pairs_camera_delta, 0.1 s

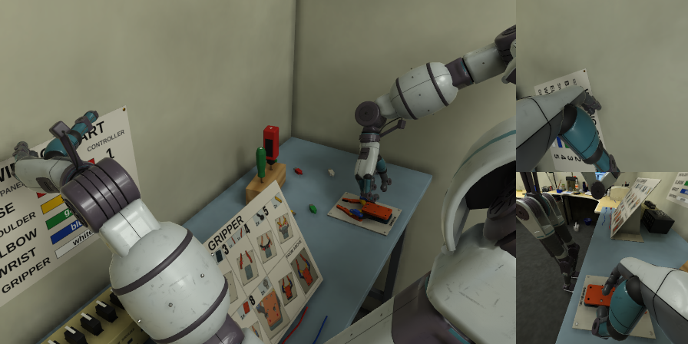R 382 73 1416, 42 85 33, -67 53 -52, 14, tips 24 33 133, 26 81 135, 8 54 93. L -364 -66 821, -14 -59 79, 90 -41 -15, 119, tips 21 14 152, 30 -130 154, 6 -130 154. Base. Camera 868, 0 -85 -52

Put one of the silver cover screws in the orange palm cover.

R: position x=+9 y=-6 z=+22 rotation rx=+6.3 ry=+7.5 rz=+1.1 grip=-5 thumb thumb_x=+0 thumb_y=+2 thumb_z=+0 index index_x=+0 index_y=-3 index_z=+0 middle middle_x=+0 middle_y=+0 middle_z=+0 | L: position x=+0 y=+0 z=+0 thumb thumb_x=+0 thumb_y=+0 thumb_z=+0 | base forward=+0 left=+0 turn_left=+0.0
